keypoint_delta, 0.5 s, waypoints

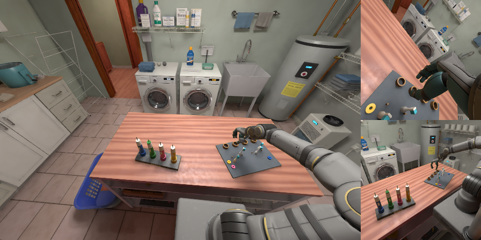R 329 562 433, 0 100 0, -9 0 100, 29, tips 12 18 105, 20 60 106, 5 60 106. Base. Camera 724, 0 68 73, 100 0 0

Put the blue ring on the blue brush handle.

R724539467500500505504499496t500500500i500500500m500500500
